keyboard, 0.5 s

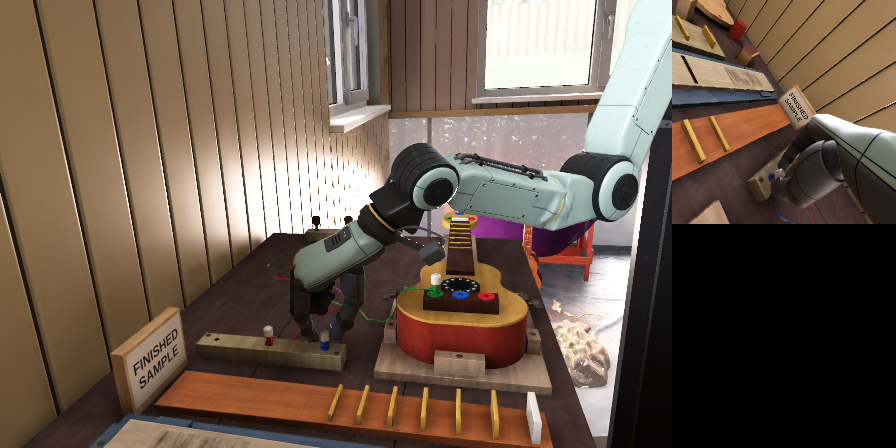R -35 343 625, -10 98 19, -99 -8 -14, 5, tips 19 39 149, 21 73 150, 8 53 90, -13 49 80. Base. Camera 397, -1 28 96, 100 5 0

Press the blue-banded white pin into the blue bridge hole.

> f1 x5 thumb 1 7 -2 index 1 -8 -2 middle 0 0 -2 ring 0 0 -2
